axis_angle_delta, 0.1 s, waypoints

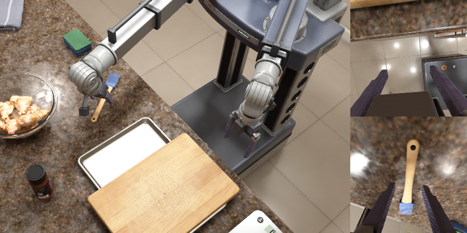R 677 -29 28, -32 -23 -92, 57 -82 0, 50. L 437 363 10, 10 0 -99, -2 -100 0, 80. Camera 1087 748 1167, -40 -41 -82, -77 64 5

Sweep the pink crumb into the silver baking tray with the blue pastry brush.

right position: 0.0 0.0 -1.1; rotation: 0.41 0.52 0.75 0.6
left position: 0.1 0.0 -1.1
